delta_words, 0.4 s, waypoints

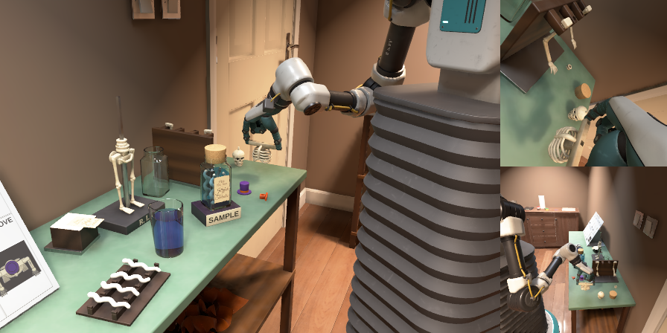R 41 335 1101, 16 95 26, -86 1 52, 55, tips 15 -1 125, 15 94 126, 6 43 68, -10 40 61, -21 39 55. Base. Camera 427, 1 34 94, 100 -2 0

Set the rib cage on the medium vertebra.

R left 62 up 71 near 16 ccw 14 tipright 5 close 15t500511501i500489501m500501496r500501496l500501498 B500500500
